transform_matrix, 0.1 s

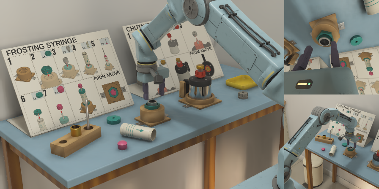R 700 -38 95, 2 0 -100, 7 100 0, 54. Base. Camera -460 888 644, 74 -58 -34, -62 -78 -3
matrix: -0.997 0.069 0.016 0.700 0.069 0.998 0.000 -0.038 -0.016 0.002 -1.000 0.095; gripper: 0.054
base: 0.000 0.000 0.000

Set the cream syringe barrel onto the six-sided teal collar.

matrix: -0.933 0.358 0.032 0.698 0.357 0.934 -0.009 -0.026 -0.033 0.003 -0.999 0.102
